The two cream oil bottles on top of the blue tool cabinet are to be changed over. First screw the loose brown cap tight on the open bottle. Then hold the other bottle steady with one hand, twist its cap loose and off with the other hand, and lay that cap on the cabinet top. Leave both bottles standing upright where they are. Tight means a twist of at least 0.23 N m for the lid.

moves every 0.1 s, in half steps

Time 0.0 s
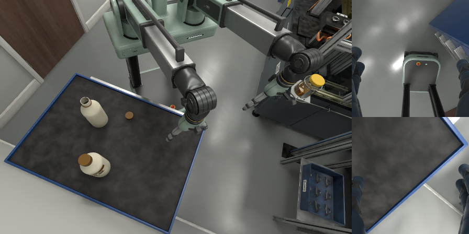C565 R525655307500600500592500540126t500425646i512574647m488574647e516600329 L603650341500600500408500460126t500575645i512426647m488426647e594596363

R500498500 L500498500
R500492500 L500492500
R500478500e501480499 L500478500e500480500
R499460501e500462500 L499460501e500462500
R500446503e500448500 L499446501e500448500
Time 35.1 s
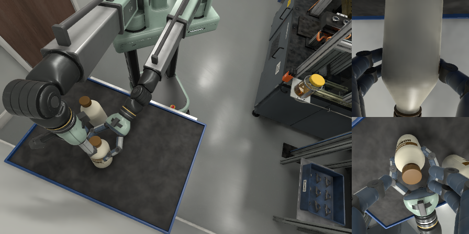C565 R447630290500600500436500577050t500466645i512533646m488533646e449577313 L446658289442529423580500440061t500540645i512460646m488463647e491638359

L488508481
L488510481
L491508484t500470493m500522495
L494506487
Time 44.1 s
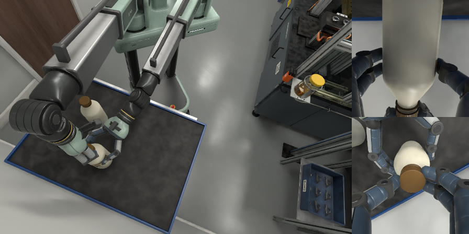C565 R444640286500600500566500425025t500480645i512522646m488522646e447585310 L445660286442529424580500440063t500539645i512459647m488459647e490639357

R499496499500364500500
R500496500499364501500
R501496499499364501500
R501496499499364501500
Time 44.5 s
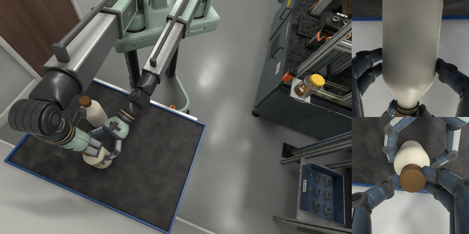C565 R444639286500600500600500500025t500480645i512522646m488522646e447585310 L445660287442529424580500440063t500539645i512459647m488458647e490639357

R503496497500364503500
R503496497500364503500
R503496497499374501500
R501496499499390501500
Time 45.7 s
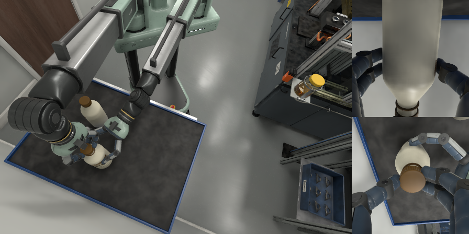C565 R444638285499600498545502589025t500480645i512522646m488522646e447584310 L445660286442529424580500440063t500539645i512459647m488458647e490639356

hold
R495476510
R484456522501502501500
R459448550504506499500
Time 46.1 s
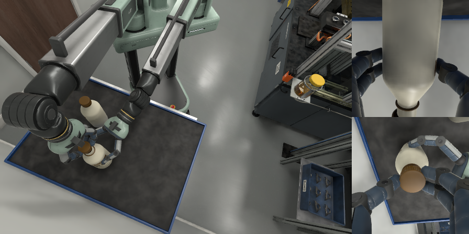C565 R442635286499600499545501589025t500480645i512522646m488522646e446582311 L445660286442529424580500440063t500539645i512459647m488458647e490639356

R434458574509510498500
R414490584514512495500
R407528579519514494500
R407564564519514494500 L501496501
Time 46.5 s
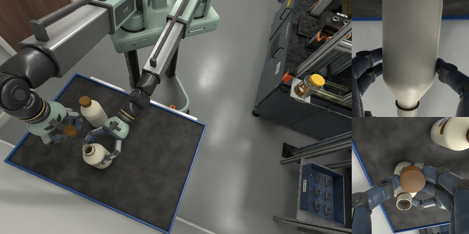C565 R429634299502600506551494586025t500480645i512522646m488522646e435579318 L445660287442529424580500440063t500539645i512459647m488458647e490639356

R412592548516516494500 L501494501
R419608535509514498500 L501488501
R423618525501514499500 L501480501
R429622520494512502500 L501474501
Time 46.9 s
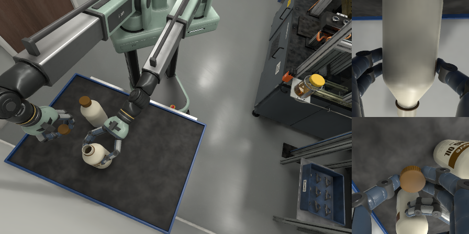C565 R416652304505599510558489581025t500480645i512522646m488522646e422593321 L445658286442529424580500440063t500539645i512459647m488458647e490638356

R435622517491510505500 L503472503
R442616516488508508500 L503474503
R449604515488508508500 L504478502
R461588513487506506500 L504482502
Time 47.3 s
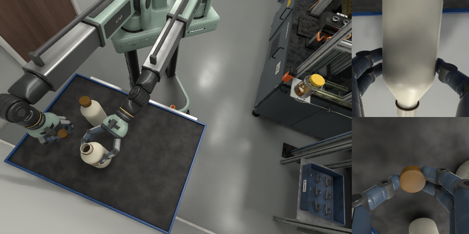C565 R405672307502600504562496578025t500480645i512522646m488522646e414613328 L445655287442529424580500440063t500539645i512459647m488458647e490635357

R471572512488504505500
R483554507 L501490501
R491540505
R497526503 L501494501
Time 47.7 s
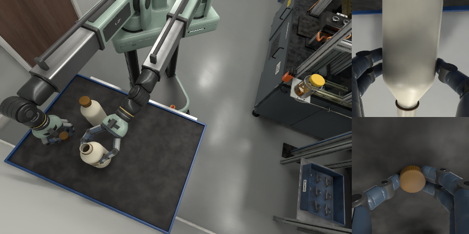C565 R403680308501600500563499578025t500480645i512522646m488522646e412619331 L445654287442529424580500440063t500539645i512459647m488458647e490635357

R499516501
R501508501499500501500
hold
hold
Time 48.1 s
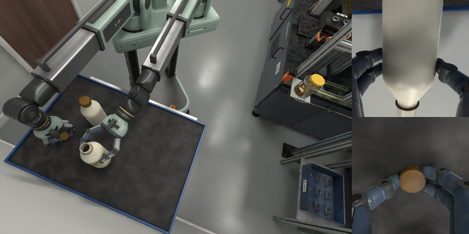C565 R403681308500600500563500578025t500480645i512522646m488522646e412621331 L445654287442529424580500440063t500539645i512459647m488458647e490634357

hold
R501500501t500520492i500483494m500484495 L501496499
Rt500507498i500494499m500494499 L501496492
Rt500499500i500501500m500501500 L500496484
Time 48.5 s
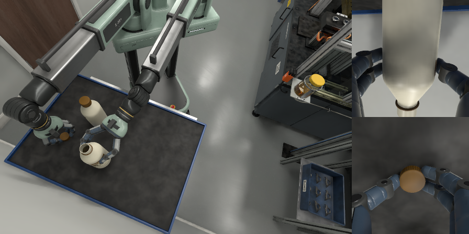C565 R403681308500600500563500578027t500479645i512523646m488522646e412621331 L445654286442529424580500440063t500539645i512459647m488458647e490635356

Rt500497500i500503500m500503500 L499496477
Rt500495500i500505500m500505500 L498496470
Rt500485500i500514500m500514500 L498496467
R501488501t500483500i500516500m500515500 L498496470
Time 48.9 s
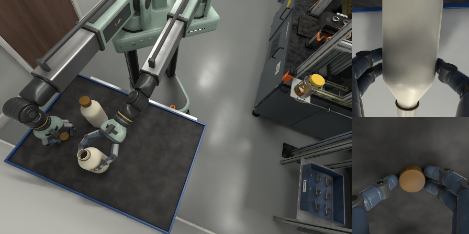C565 R403681308500600500563500578042t500470645i512530646m488529646e412621331 L444654281442529424580500440063t500539645i512459647m488458647e489635352

R501472501t500484500i500516500m500516500 L497498476
R503446500t500494500i500508500m500509500 L500500484
R504424502t500501500i500498500m500499500 L501504492
R504402502t500504501i500495501m500495501 L503508497
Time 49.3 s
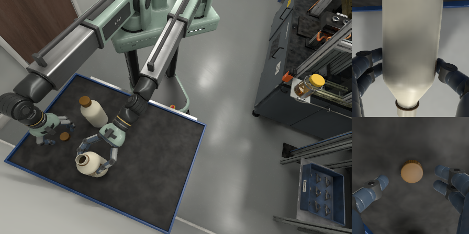C565 R403673308500600500563500578061t500461645i512539646m488539646e412615331 L444655278442529424580500440063t500539645i512459647m488458647e488635348

R503392503 L503514500
R501390501t500502500i500497500 L503514500
R501398501i500498500 L501516501
R501418501 L501512501
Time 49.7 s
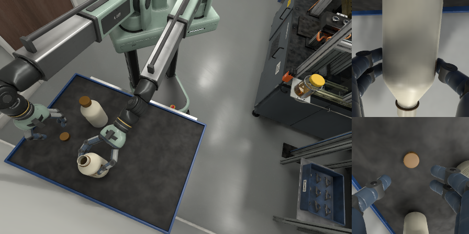C565 R403657307500600500563500578054t500464645i512535647m488535647e412602331 L444658278442529424580500440063t500539645i512459647m488458647e488638348

R501442501 L501510501
R501466501
hold
L503498503
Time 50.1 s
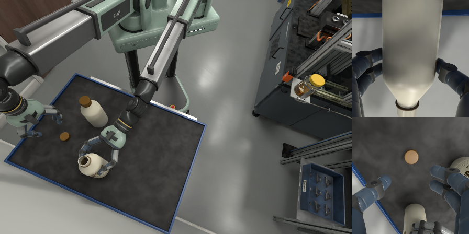C565 R403652307500600500563500578054t500464645i512535647m488535647e412596331 L444660278442529424580500440063t500539645i512459647m488458647e488639348

hold
hold
hold
hold
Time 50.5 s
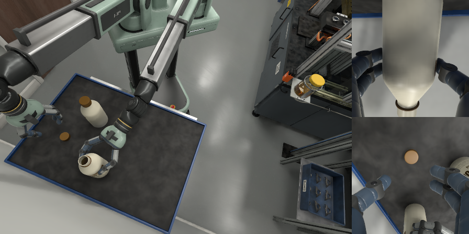C565 R403652307500600500563500578054t500464645i512535647m488535647e412595330 L444660278442529424580500440063t500539645i512459647m488458647e488639348

L501500501t500478496i500520497m500521496
Lt500492499i500507499m500507499
Lt500501500i500499500m500499500
Lt500503500i500497500m500497500
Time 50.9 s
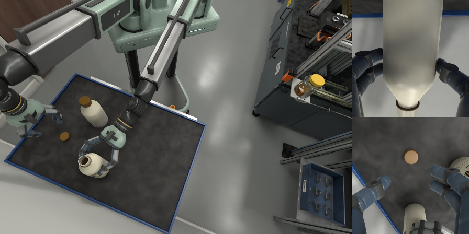C565 R403652308500600500563500578054t500464645i512535647m488535647e412595330 L444660278442529423580500440067t500541645i512458647m488457647e488639348

Lt500504500i500495500m500495500
Lt500518500i500483500m500483500
Lt500521500i500483500m500483500
L504496502t500516500m500488500
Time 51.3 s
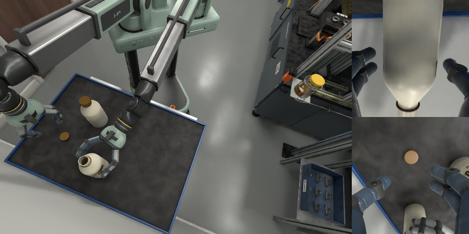C565 R403652308500600500563500578054t500464645i512535647m488535647e412596330 L444660278442529424580500440099t500559645i512443647m488442647e488640348

L507494507t500506500i500495499
L513490515
L522484528
L533478540
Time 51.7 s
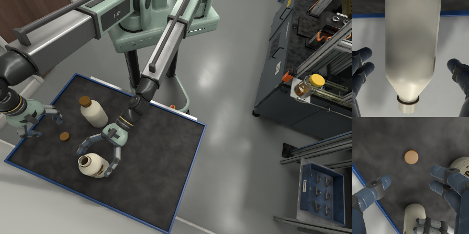C565 R403652308500600500563500578054t500464645i512535647m488535647e412595330 L446659281442529424580500440104t500561645i512440646m488440647e489639350

L546468558
L555460571
L560450580
L562446582
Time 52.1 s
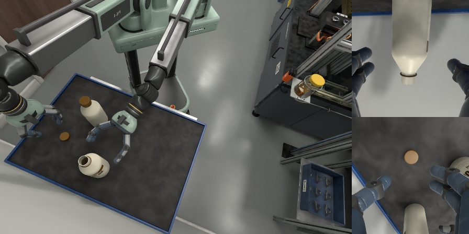C565 R403652308500600500563500578054t500464645i512535647m488535647e412595330 L454653291442529424580500440104t500561645i512440646m488440647e496634360

L555448574
L546456561
L533466543
L521476527
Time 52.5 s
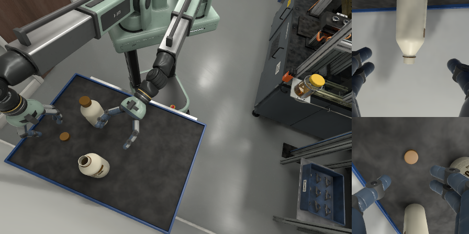C565 R403652308500600500563500578054t500464645i512535647m488535647e412595330 L461646301442529423580500440104t500561645i512440646m488440647e503628371

L512488513
hold
hold
hold
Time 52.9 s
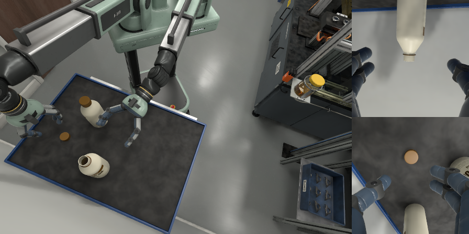C565 R403652308500600500563500578054t500464645i512535647m488535647e412595330 L462645302442529424580500440104t500561645i512440646m488440647e505627372

hold
hold
hold
hold
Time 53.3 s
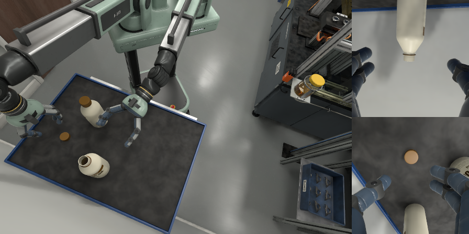C565 R403652308500600500563500578054t500464645i512535647m488535647e412595330 L462645302442529424580500440104t500561645i512440646m488440647e505627372

hold
hold
hold
hold
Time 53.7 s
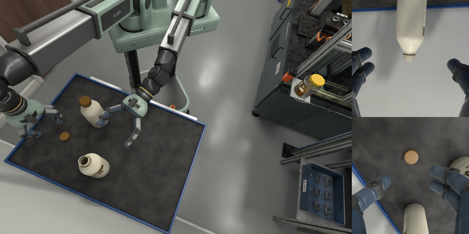C565 R403652308500600500563500578054t500464645i512535647m488535647e412595330 L462645302442529424580500440104t500561645i512440646m488440647e505627372

done
